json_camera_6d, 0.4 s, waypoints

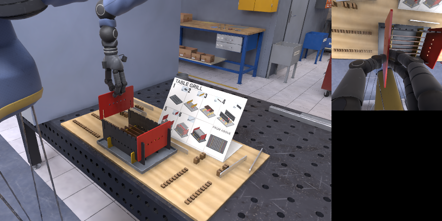R -233 -86 1209, 4 92 39, 74 24 -63, 0, tips 0 -11 176, 15 9 178, -15 9 178. Base. Camera 725, 2 -90 -44
{"arm": {"position": [-0.233, -0.086, 1.209], "rotation": [0.676, -0.317, 0.665, 0.736, 0.236, -0.635], "gripper": 0.000, "thumb": [0.000, -0.011, 0.176], "index": [0.015, 0.009, 0.178], "middle": [-0.015, 0.009, 0.178]}, "base": [0.000, 0.000, 0.000]}

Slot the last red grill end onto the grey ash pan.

{"arm": {"position": [-0.234, -0.043, 1.230], "rotation": [0.671, -0.325, 0.667, 0.739, 0.211, -0.640], "gripper": 0.000, "thumb": [0.000, 0.018, 0.160], "index": [0.015, -0.012, 0.166], "middle": [-0.015, -0.014, 0.166]}, "base": [0.000, 0.000, 0.000]}
